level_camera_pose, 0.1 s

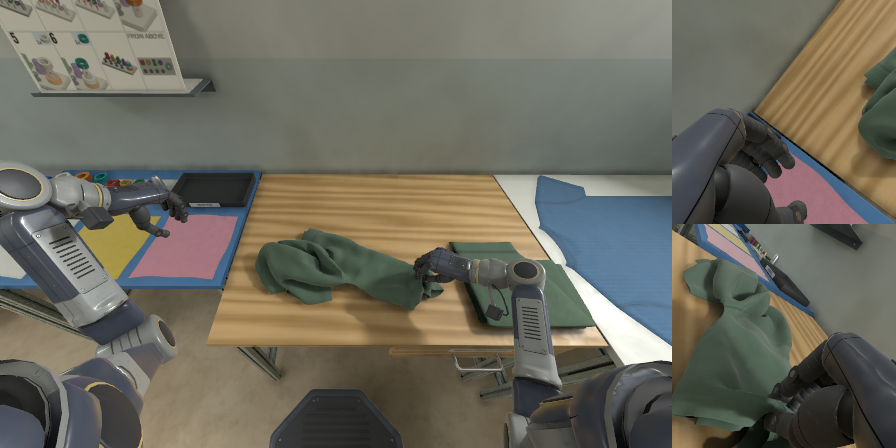R 235 605 333, -39 90 21, -79 -44 44, 0, tips 15 36 126, 22 51 126, 2 51 126, -13 47 122, -28 49 110. L -364 404 350, 4 100 8, -42 9 -90, 30, tips 14 -25 124, 21 -69 125, 4 -69 125, -13 -70 122, -28 -72 109. Base. Head 0 49. Camera 777, 0 75 66, 100 0 0
R559651333461590521421456544000t500500500i500500500m500500500r500500500l500500500 L409601337504600508458509410030t500500500i500500500m500500500r500500500l500500500 B500500500 E500500

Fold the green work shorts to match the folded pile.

R559651333461590521421456543000t505541479i496478489m503489494r500499500
